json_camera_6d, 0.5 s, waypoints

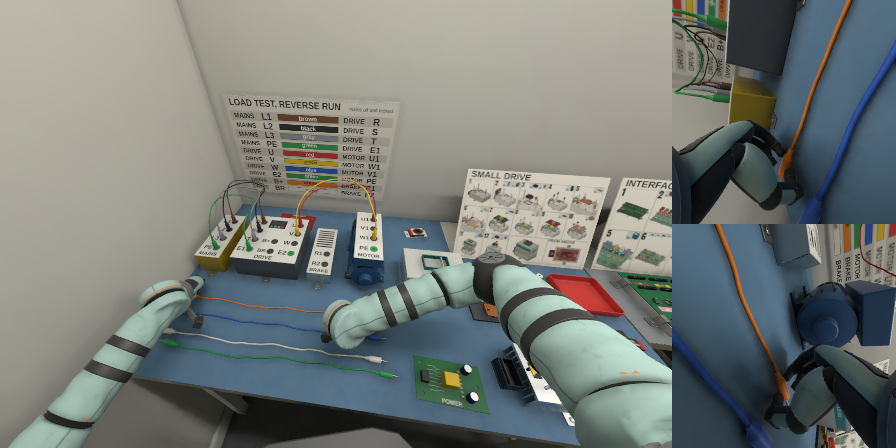R 110 262 614, 49 70 51, 16 -65 74, 10, tips 15 23 90, 15 55 92, 5 36 62. L -425 212 659, -51 59 62, -15 65 -74, 10, tips 14 -24 90, 15 -56 91, 5 -36 62. Base. Head -7 36. Camera 602, 1 -75 -66
{"right": {"position": [0.110, 0.262, 0.614], "rotation": [-0.856, 0.285, 0.431, 0.158, -0.651, 0.743], "gripper": 0.010, "thumb": [0.015, 0.023, 0.090], "index": [0.015, 0.055, 0.092], "middle": [0.005, 0.036, 0.062]}, "left": {"position": [-0.425, 0.212, 0.659], "rotation": [0.848, 0.471, 0.244, -0.149, 0.652, -0.743], "gripper": 0.010, "thumb": [0.014, -0.024, 0.090], "index": [0.015, -0.056, 0.091], "middle": [0.005, -0.036, 0.062]}, "base": [0.000, 0.000, 0.000], "head": [-0.121, 0.620]}

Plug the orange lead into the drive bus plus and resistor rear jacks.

{"right": {"position": [0.109, 0.264, 0.615], "rotation": [-0.857, 0.284, 0.430, 0.157, -0.651, 0.743], "gripper": 0.004, "thumb": [0.014, 0.029, 0.090], "index": [0.015, 0.050, 0.091], "middle": [0.005, 0.036, 0.062]}, "left": {"position": [-0.425, 0.214, 0.661], "rotation": [0.848, 0.470, 0.243, -0.149, 0.652, -0.743], "gripper": 0.005, "thumb": [0.014, -0.029, 0.091], "index": [0.015, -0.052, 0.092], "middle": [0.005, -0.036, 0.062]}, "base": [0.000, 0.000, 0.000], "head": [-0.120, 0.621]}
